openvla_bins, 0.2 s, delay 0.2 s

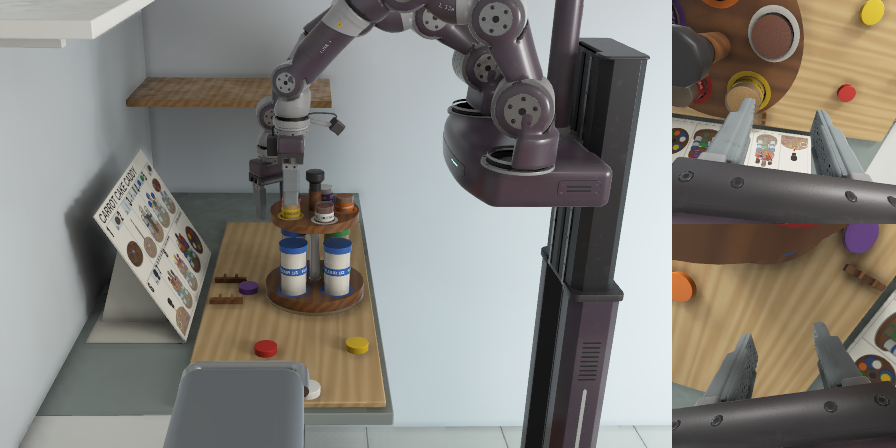R -141 -31 1808, -1 93 38, -79 22 -57, 56. L -87 -61 1563, -2 93 37, 1 37 -93, 56. Base. Camera 798, 1 -93 -37

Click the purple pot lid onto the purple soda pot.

112 147 102 127 163 142 153 153 150 106 128 128 128 153 128 128 128
